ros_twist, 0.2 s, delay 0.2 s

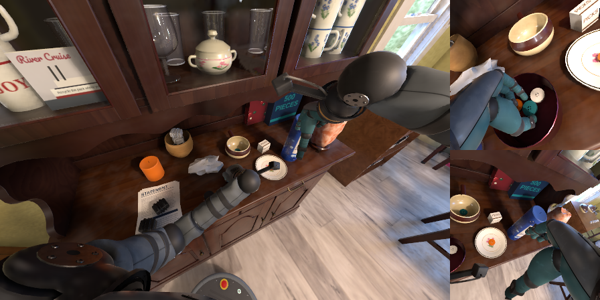R 478 -64 287, 0 0 -100, 100 0 0, 96, tips 15 -12 123, 21 106 124, 4 106 125, -13 107 122, -28 104 102. L 462 80 20, 10 -12 -99, -72 -69 0, 18, tips 15 -23 125, 15 -69 125, 6 -43 74, -10 -40 66, -21 -39 59. Camera 131 26 559, 65 23 -72, 33 -94 0

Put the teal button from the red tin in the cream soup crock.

right_twist: {linear: {x: 0.000, y: 0.000, z: 0.000}, angular: {x: 0.00, y: 0.00, z: 0.00}}
right_gripper: {position: 0.096}
right_thumb: {thumb_x: 0.000, thumb_y: 0.000, thumb_z: 0.000}
right_index: {index_x: 0.000, index_y: 0.000, index_z: 0.000}
right_middle: {middle_x: 0.000, middle_y: 0.000, middle_z: 0.000}
right_ring: {ring_x: 0.000, ring_y: 0.000, ring_z: 0.000}
right_little: {little_x: 0.000, little_y: 0.000, little_z: 0.000}
left_twist: {linear: {x: 0.004, y: -0.003, z: 0.003}, angular: {x: 0.00, y: 0.00, z: 0.00}}
left_gripper: {position: 0.013}
left_thumb: {thumb_x: -0.001, thumb_y: -0.022, thumb_z: 0.000}
left_index: {index_x: 0.002, index_y: 0.026, index_z: 0.003}
left_middle: {middle_x: 0.000, middle_y: 0.000, middle_z: 0.000}
left_ring: {ring_x: 0.000, ring_y: 0.000, ring_z: 0.000}
left_little: {little_x: 0.000, little_y: 0.000, little_z: 0.000}
